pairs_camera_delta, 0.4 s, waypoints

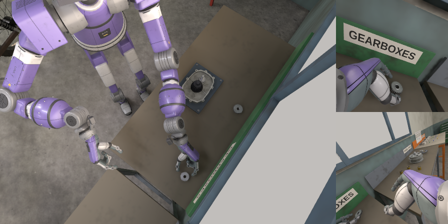R -202 185 905, 79 36 49, -27 93 -25, 30, tips 15 16 124, 15 77 126, 7 44 74, -10 40 66. L 80 264 1021, -22 90 38, -96 -27 8, 35, tips 15 -12 124, 15 -81 126, 7 -44 74, -10 -40 66. Base. Camera 1081, -1 -27 -96

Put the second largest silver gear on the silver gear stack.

R: position x=+0 y=+0 z=+0 grip=-1 thumb thumb_x=+0 thumb_y=+0 thumb_z=+0 middle middle_x=+0 middle_y=+0 middle_z=+0 ring ring_x=+0 ring_y=+0 ring_z=+0 | L: position x=-2 y=+19 z=+7 rotation rx=+0.0 ry=+0.0 rz=-0.1 grip=-8 thumb thumb_x=+0 thumb_y=-6 thumb_z=+0 index index_x=+0 index_y=+7 index_z=+0 middle middle_x=-1 middle_y=+0 middle_z=+0 ring ring_x=+0 ring_y=+0 ring_z=+0 | base forward=+0 left=+0 turn_left=+0.0
